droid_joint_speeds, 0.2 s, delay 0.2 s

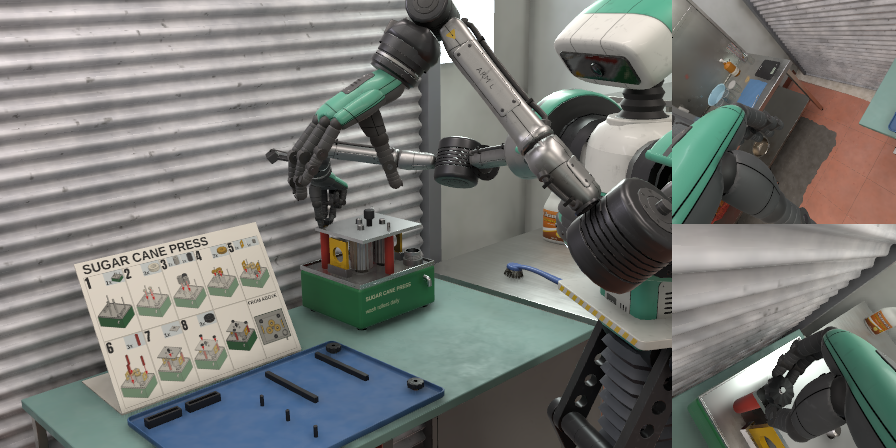R joints 48 63 -27 53 24 -101 93, 388 -720 230, 0 0 -100, -52 -85 0, 26, tips 15 26 124, 24 67 126, 6 68 124, -9 42 57, -22 41 51. L joints 89 41 -44 95 62 -109 38, 506 208 525, 0 0 -100, -100 0 0, 96, tips 15 12 123, 21 -106 124, 4 -106 125, -13 -107 122, -28 -104 102. Torso joints 446. Base. Camera 688 1154 739, -17 -95 -26, -98 18 -4

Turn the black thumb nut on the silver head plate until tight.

[0.00, 0.00, 0.00, 0.00, 0.00, 0.00, 0.00, 0.66, 0.002, -0.005, 0.001, 0.001, 0.011, 0.001, 0.000, 0.013, 0.000, 0.000, 0.000, 0.000, 0.000, 0.000, 0.000, 0.00, 0.00, 0.00, 0.00, 0.00, 0.00, 0.00, 0.00, 0.000, 0.000, 0.000, 0.000, 0.000, 0.000, 0.000, 0.000, 0.000, 0.000, 0.000, 0.000, 0.000, 0.000, 0.000, 0.000, 0.000, 0.000, 0.00]
